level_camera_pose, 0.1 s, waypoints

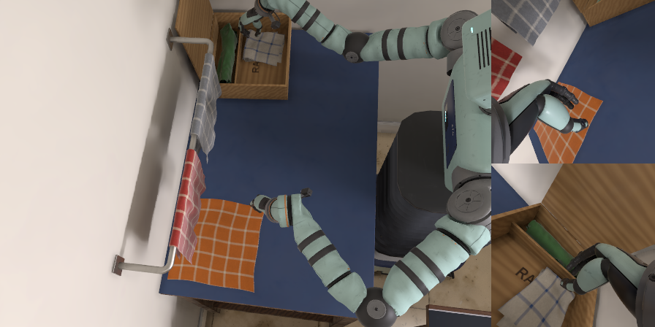R -90 1231 975, 5 100 0, -99 5 12, 17, tips 13 25 104, 18 54 105, 4 54 105. L -50 1243 366, 8 100 -5, 84 -9 -53, 31, tips 13 -17 105, 18 -61 105, 3 -61 105. Base. Camera 1364, -8 92 38, 100 9 0
R477808494505600500401505512017t500500500i500500500m500500500 L488811342508600495584491447031t500500500i500500500m500500500 B500500500

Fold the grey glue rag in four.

R478806492507600499401507512017 L488811342508600496584491447032i500499501 B501500500
